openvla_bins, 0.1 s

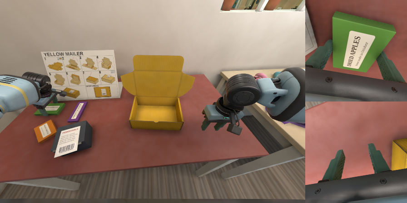R 247 111 436, -1 69 72, -100 -1 0, 46. L -618 40 617, -35 67 66, 4 71 -70, 84. Base. Head 0 46. Camera 491, 0 -69 -72

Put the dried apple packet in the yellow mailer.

128 128 128 128 128 128 108 139 125 124 128 137 137 189 128 128 128 128 128
